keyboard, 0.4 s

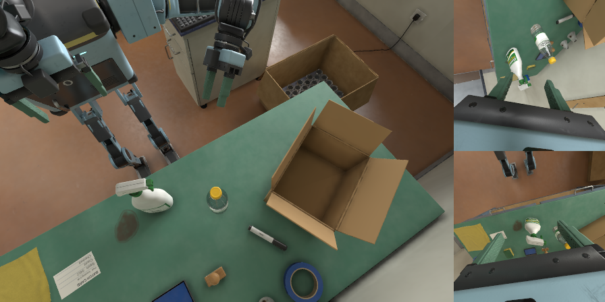R -311 394 263, 0 100 0, 86 0 51, 110. L -39 520 358, -27 64 -72, 56 -51 -66, 66. Camera 821, -1 93 37, 100 1 0

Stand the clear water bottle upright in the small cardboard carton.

L> a1 f16 s49 k16 e19 l20
